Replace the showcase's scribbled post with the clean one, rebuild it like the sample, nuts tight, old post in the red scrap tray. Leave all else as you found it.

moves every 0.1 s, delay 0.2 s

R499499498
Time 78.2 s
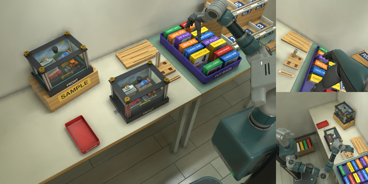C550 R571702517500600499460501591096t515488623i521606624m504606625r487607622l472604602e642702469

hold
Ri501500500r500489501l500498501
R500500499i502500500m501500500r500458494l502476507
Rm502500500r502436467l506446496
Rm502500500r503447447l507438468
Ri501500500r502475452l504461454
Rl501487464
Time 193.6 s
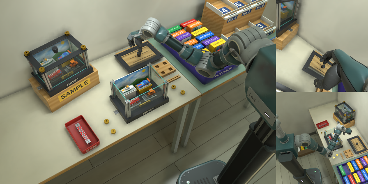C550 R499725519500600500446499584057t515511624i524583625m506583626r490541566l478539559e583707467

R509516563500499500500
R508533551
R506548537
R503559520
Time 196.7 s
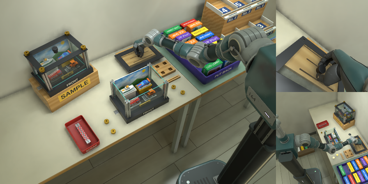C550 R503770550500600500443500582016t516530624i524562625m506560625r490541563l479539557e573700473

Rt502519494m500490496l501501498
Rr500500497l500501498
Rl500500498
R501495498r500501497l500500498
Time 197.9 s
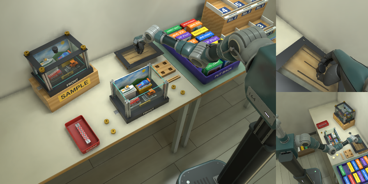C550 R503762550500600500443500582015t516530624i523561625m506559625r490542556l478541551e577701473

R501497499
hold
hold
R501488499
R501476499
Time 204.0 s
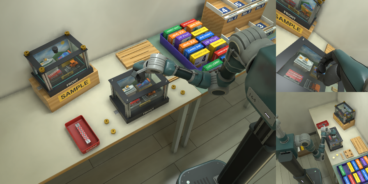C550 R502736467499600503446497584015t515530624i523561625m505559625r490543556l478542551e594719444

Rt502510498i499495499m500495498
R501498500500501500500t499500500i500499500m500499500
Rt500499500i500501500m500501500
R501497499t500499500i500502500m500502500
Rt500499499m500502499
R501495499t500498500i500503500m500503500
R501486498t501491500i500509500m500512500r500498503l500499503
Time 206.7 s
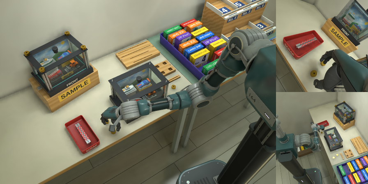C550 R469766416500600500418500557060t515509624i524584625m506584625r490540566l479539560e569719427

R501499500
R501501500t500504500i500497500m500497500
R502508500t500509500i500491500m500491500
R503516500t500513500i500488500m500488500e499499507
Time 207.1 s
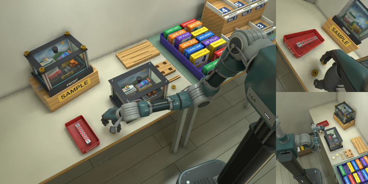C550 R469767416500600500418500557057t515511624i524582625m506583626r490540566l479539560e569719427

R503520500499500500500t500512500i500488500m500488500e499499508
R502519501t500510500i500488500m500488500
R502515500t500509500i500488500m500488500
R502510499t500509500i500495500m500494500
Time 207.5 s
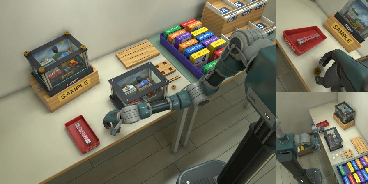C550 R470774416500600499418500557031t515524624i524569625m506569626r490540566l479539560e569719429

R501505499t500505500i500497500
R501503499t500503499i499497499m500498499r500500499l500500499
Rt501509497i499493498m500494497r500500497l500500497
Rt502514495i498492497m500492496l501500497
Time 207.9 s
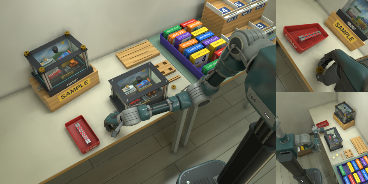C550 R470777416500600499418500557021t515528625i524564626m506564626r490540566l479539560e569719429

Rm500493497r500500497
Rt502516496i499491498m500491498r500500497l501501497
Rm500492498
Rr500500497
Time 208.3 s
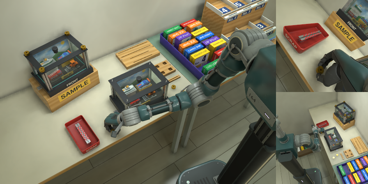C550 R470777416500600499418500557019t515529624i523563625m506562625r490540562l479539556e569719429

Rr500500497l500500498
R502499499
R502490499i498491497r500501497l500500498
R502478500t501513496i498492497m499494497l500501498
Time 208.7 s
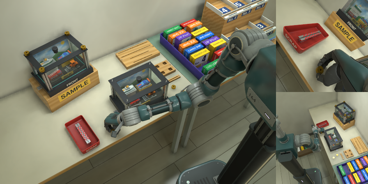C550 R470777416500600499418500557018t515529624i524562626m506562625r490540559l479540553e569719429

R501461501t501511497i498493498m500495498
R501449500r500501499
R501441499t501513496m500495498l500501499
R502438500t501515496i499492498m500494498r499501499e488495506
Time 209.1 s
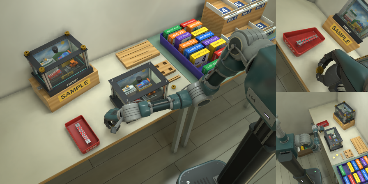C550 R470763416500600499418500557019t515528624i524562626m506562625r490541557l479541552e570719430

R504438503t501516495i499491497m499493497r499501499
R508441508r499501499
R517452516500501500500r500501499
R526464525500503500500
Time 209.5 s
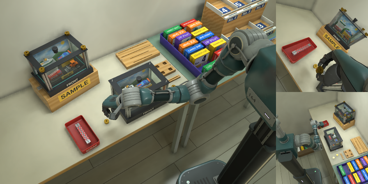C550 R471738418500600499418500557018t515529624i524562626m506562625r490542556l478542551e565717432

R533480532500503499500
R534491535500503499500
R528497529501503500500
R519499519
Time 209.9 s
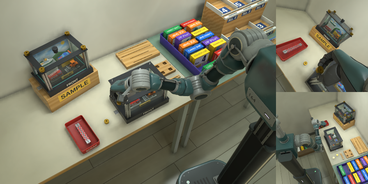C550 R483728430500600499420501560018t515529624i524562626m505562625r490543556l478542551e573718440

R510500508e508499509
hold
hold
hold
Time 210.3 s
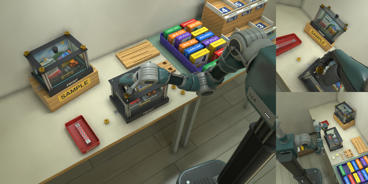C550 R488728436500600500421500561018t515529624i524562626m505562625r490543556l478542551e578718443

R501503500
R501508500
R502511500
R502511499
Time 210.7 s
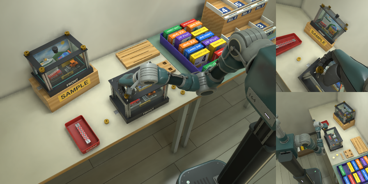C550 R487729436500600500421500561018t515529624i524562626m505562625r490543556l478542551e578718443

R501508499
R501505499
R501502500
R502501501
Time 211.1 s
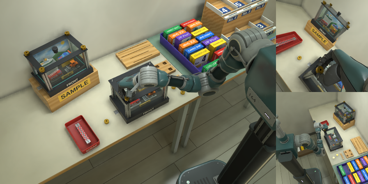C550 R488733436500600500421500561018t515529624i524562626m505562625r490543556l478542551e580719443

hold
R501499501
R500500500
R499500499
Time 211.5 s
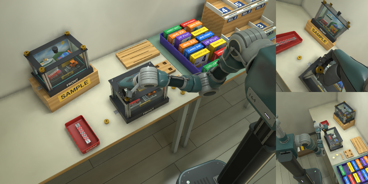C550 R488734436500600500421500561018t515529624i524562625m505561625r490543556l478542551e581719443

R500500499
R501501499
R502502500
R502502500
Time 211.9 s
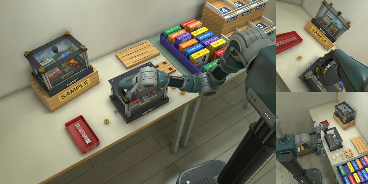C550 R487734436500600500421500561018t515528624i524562625m505561625r490543556l478542551e580719443

R501501500i498491497m501495498
hold
hold
R501500500500501500500t500513497i499493498m500496499
Rt500504499i500498499m500499499
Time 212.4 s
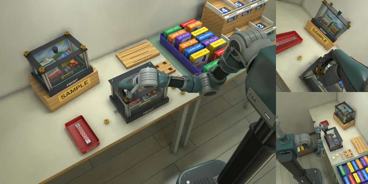C550 R488735436500600500421500561018t515528624i524561625m507561625r490543556l478542551e581719443

R501500500500501500500t500499500i500501500m499500500
Rt500499500i500502500m500501500
Rt500499500i500502500m500502500
Rt500499500i500503500m500503500
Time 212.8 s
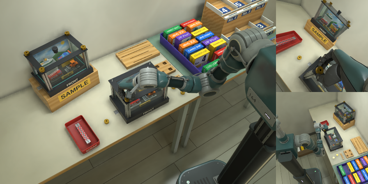C550 R487735436500600500422500562022t515526624i524563625m506561625r490543556l478542551e581719443

R504499501t500495500i500507500m500508500r500499502l500499501
R507499503500499500500t500494500i500507500m500508500r500497503
R511500510t500496500i499506500r500498506l500499504
R514500515500499500500t499500500m500503500r500499504l500499503
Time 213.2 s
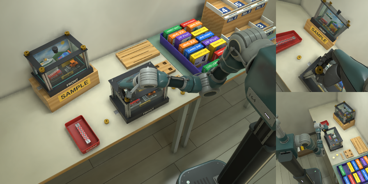C550 R489735437500600500422500562032t515522624i524569625m506568625r490541557l478541551e582719443

R511499512t500502500r500500503l501499506
Rr500501504
Rt500501500l501499504
Rr500501503l500500502
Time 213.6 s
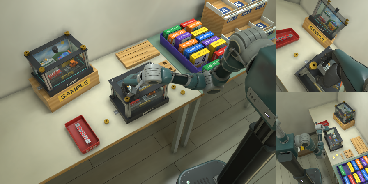C550 R492735442500600499421500561035t515522624i523572625m506571625r490540562l479539557e586718446

R499500499r500500502
R492501502l500500501
R484502501r500499501
R475501486501500500500
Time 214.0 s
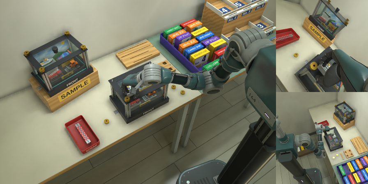C550 R491735442500600500421500561035t515522624i523572625m506571625r490541565l478539559e585718446

R474500468e469499484
R492499458
R513499462t512509500
R527500488t504504500
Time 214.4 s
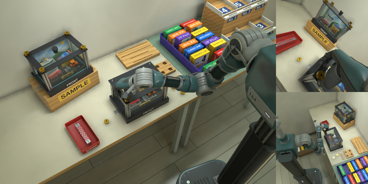C550 R484736430500600501421500561036t514520624i523572625m506571625r490540566l478539560e576718440

R528499515t501501500
R524499530t499500500
R522501538
R504501531m497487498
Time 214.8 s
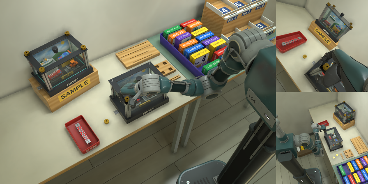C550 R491735432499600500420499560041t516522624i525575626m509582627r490540566l478539560e585719442

R479499518i498492499m499496499
R463500492i500498500m500499500e462497495
R466500469m500501500
R492500459500500500500
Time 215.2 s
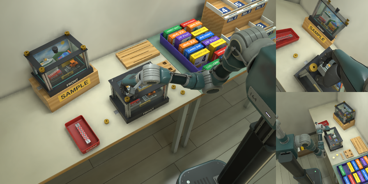C550 R486736441501600500421500562035t512521624i523571625m506570625r490540566l478539560e580718445

R514499462t512509500
R527500488t504504500
R528499515t501501500
R526499530t499500500
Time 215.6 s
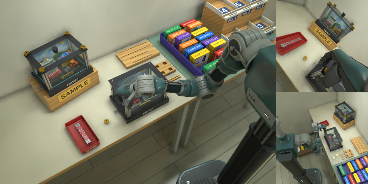C550 R488736427501600500421500561034t516522624i524571625m506572625r490540566l478539560e580720439

R524501536m498493499
R505501531m497486498e504494517
R479500519i497490499m499496499e478494509
R462500494i499498500m499500500
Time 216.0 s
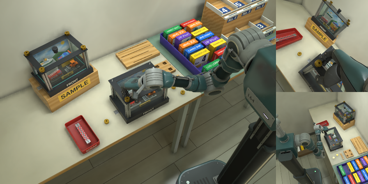C550 R494736440500600500421500561035t515522624i524573626m507571625r490540566l478539560e588718446

R465500469
R491499458
R514499463t511509501
R528500489t503504500
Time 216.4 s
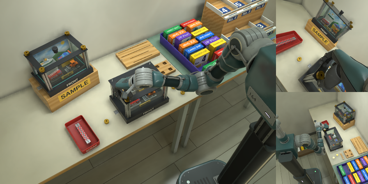C550 R483736432501600500421501561037t512519624i523571626m506571625r490540566l478539560e576718441

R528499515t501501500
R526499529e527497522
R524501536m497492498
R505501531i499496499m497485497
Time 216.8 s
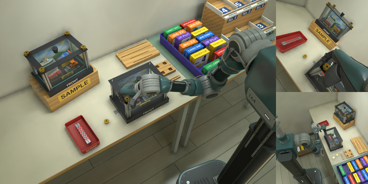C550 R491736432499600500420499560042t516522624i525575626m508583627r490540566l478539560e585719443

R479500519t499500500i498490499m500496499
R462500494i500497499m500500501
R465500470i500499500m500502501
R491499459t502501500i500501500
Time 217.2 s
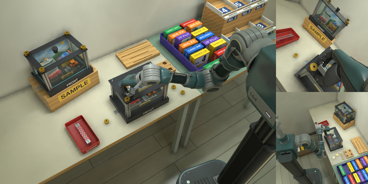C550 R487736441501600500421501561034t513521624i524571625m506570625r490540566l478539560e580717446

R514499462t512509500
R527500488t504504500e521504502
R528499515t501501500
R526500530t499500500
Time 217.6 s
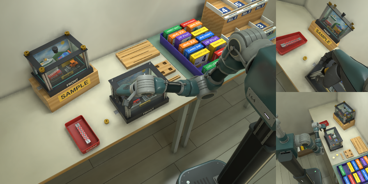C550 R488736427500600500421500561035t516522624i524571625m506572626r490540566l478539560e580719440

R524501536m498493498
R505502531m497486497
R479500519i498490499
R462499494m499499500
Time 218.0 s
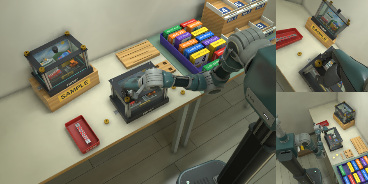C550 R494736440500600500421500561035t515522624i524574625m507572625r490540566l478539560e588718447

R465500470i500499500m500502500
R491500459i500501500e485503482
R514499463t511509500
R527499489
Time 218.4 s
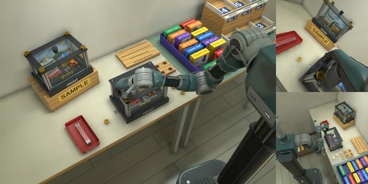C550 R483736432501600500421501561037t512519624i524571625m506571625r490540566l478539560e576718442

R528499515t501501500
R526500529
R525501535m497492499
R505501530t499500500m498487498
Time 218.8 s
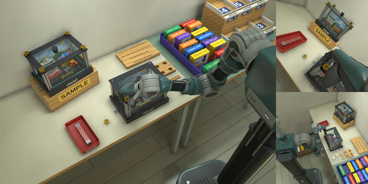C550 R491736432499600500420499560042t516522624i525576626m508582627r490540566l478539560e585719444

R478500519i497489499
R462500494i499496500m500499500
R466500470i500499500m500501500e464499484
R491500459i501501500
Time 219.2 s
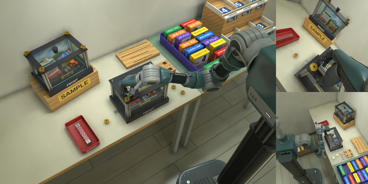C550 R486736441501600500421501561034t512521624i523570625m506570625r490540566l478539560e580717446

R514499463t511509500
R527500488t504504500i500501500
R528499515t501501500
R526500530
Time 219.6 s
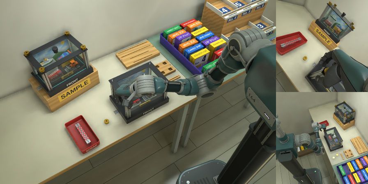C550 R488736427500600500421500561034t516522624i524571625m507572625r490540566l478539560e580719441

R524501536
R505502531m497486498
R479500519i498490499m499494499e479495509
R463500494i499496500m500499500
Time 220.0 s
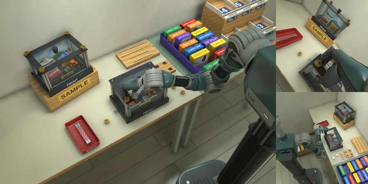C550 R493736441500600500421500561034t515522624i524573625m506571625r490540566l478539560e588718448

R466500470i500499500m500502500
R491500459i500501500
R513500462t510506500i500501500m500501500
R527500488t503503500i500501500m500501501
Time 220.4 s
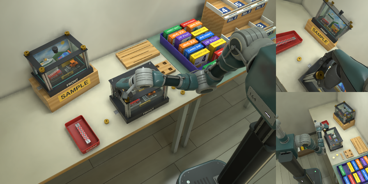C550 R483736432501600500421501561037t513519624i524571625m506571625r490540566l478539560e576718443

R528499515t500501500
R526499530
R526501537m496495498e526495524
R515502535m491487497
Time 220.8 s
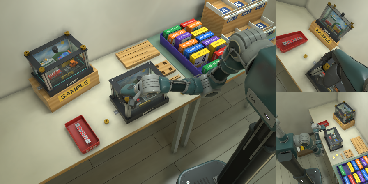C550 R491736430499600498419500558042t515522624i524572625m517586628r490540566l478539560e584719444

R502502534m487482497
R501502531i498497500m486479496
R505502529i498498500m487479495
Rm487479493
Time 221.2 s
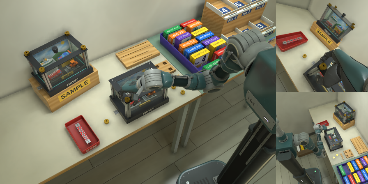C550 R490736432498600496416501554039t515522624i524570625m516581628r490540566l478539560e586717449

Ri498501500m487478493
R509502530505510497500i499502500m487477492
R507501547508514496500i499503500m487476490
R503501560510518495500i499504500m487475489
